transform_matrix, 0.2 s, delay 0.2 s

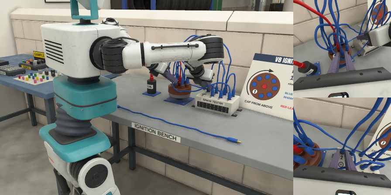R 669 -144 97, 72 19 -67, 26 -97 1, 20. L 550 -13 131, 78 -6 -62, -8 -100 0, 21. Base. Camera -407 -948 521, 60 73 -34, 77 -64 -1
right matrix: 0.641 0.258 0.723 0.669 0.178 -0.966 0.187 -0.144 0.746 0.008 -0.666 0.097; gripper: 0.020
left matrix: 0.618 -0.080 0.782 0.550 -0.050 -0.997 -0.062 -0.013 0.785 -0.001 -0.620 0.131; gripper: 0.021
base: 0.000 0.000 0.000

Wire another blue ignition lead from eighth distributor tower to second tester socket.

right matrix: 0.641 0.258 0.723 0.628 0.178 -0.966 0.187 -0.161 0.746 0.008 -0.666 0.148; gripper: 0.024
left matrix: 0.632 -0.100 0.768 0.513 -0.076 -0.995 -0.067 -0.011 0.771 -0.016 -0.637 0.157; gripper: 0.025
